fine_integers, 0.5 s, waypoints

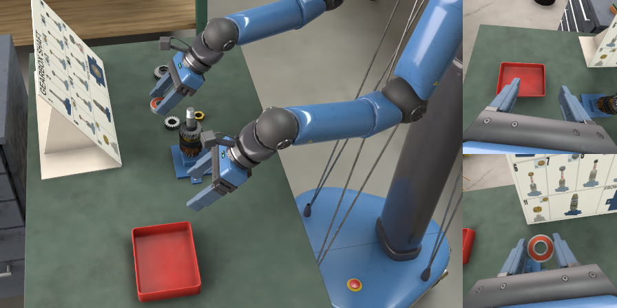R 648 -11 146, 67 6 -74, 9 -100 0, 49. L 614 309 188, 66 -11 -74, -17 -99 0, 74. Base. Camera 740 1129 1155, -16 -67 -72, -98 21 3
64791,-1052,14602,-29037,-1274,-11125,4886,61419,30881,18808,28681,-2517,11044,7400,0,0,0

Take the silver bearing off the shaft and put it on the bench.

67529,-4319,4976,-29015,-1282,-11174,3881,61399,30921,18806,28675,-2517,11059,7400,2,0,-2
